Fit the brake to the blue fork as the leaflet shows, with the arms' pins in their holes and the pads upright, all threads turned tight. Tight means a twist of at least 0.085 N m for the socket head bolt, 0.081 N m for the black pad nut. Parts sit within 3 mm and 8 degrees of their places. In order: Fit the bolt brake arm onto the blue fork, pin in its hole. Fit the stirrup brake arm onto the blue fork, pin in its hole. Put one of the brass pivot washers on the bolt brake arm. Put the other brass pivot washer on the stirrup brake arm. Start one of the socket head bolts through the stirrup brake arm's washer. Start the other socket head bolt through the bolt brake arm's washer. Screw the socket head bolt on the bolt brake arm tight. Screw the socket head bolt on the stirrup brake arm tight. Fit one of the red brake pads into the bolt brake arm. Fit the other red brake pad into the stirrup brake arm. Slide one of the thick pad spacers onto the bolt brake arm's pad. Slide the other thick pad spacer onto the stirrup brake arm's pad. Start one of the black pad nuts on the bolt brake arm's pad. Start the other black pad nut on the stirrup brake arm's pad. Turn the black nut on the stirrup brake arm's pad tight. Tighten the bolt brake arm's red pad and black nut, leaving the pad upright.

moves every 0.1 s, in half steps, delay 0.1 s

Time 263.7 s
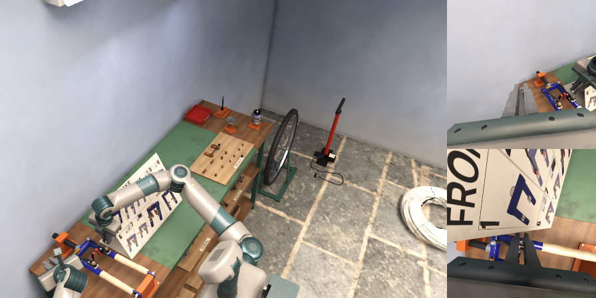C541 R393865506490599511590514459011e470804547 L362814445440556557569500572011e403795324

hold
R497500495
R495500490498500499500
R493502488
R497500489
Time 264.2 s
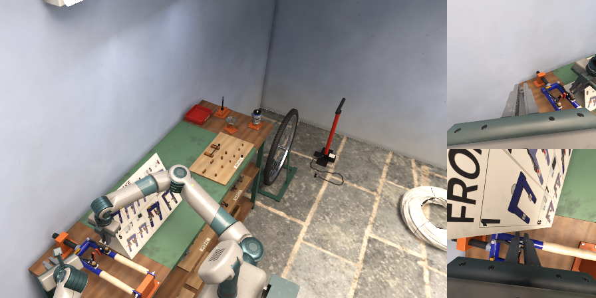C541 R393865505490599511590514459011e469804546 L362814445440556557569500572011e403795324

R500500494
hold
hold
R502498501
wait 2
R502498499499498502500
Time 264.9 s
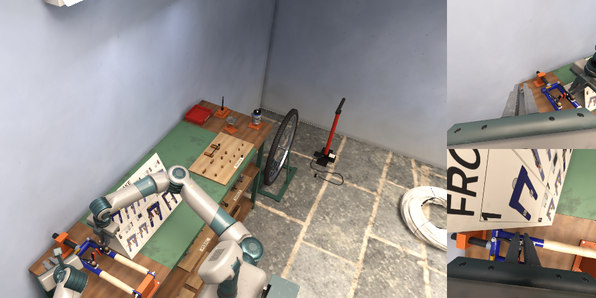C541 R392866503490599511590513459011e468804545 L362814445440556557569500572011e403795324

hold
R501498496
R500500494
R498500493
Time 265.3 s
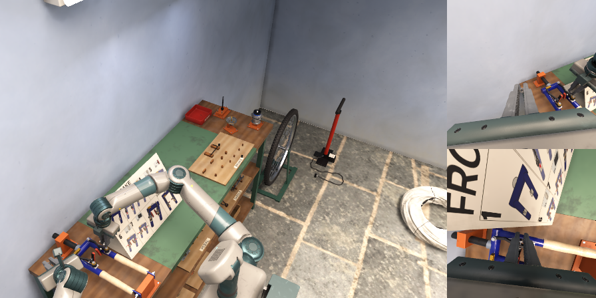C541 R392866503489599510590514460011e468804546 L362814445440556557569500572011e403795324

R498500493
R500500494
R500500494
hold
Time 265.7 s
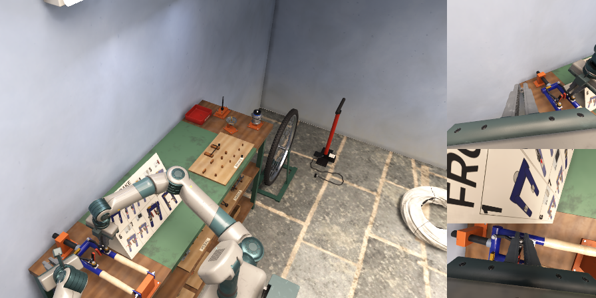C541 R391866502489599510590514460011e467804545 L362814445440556557569500572011e403795324

hold
hold
hold
R504498499500500500510
R504498499500500500506
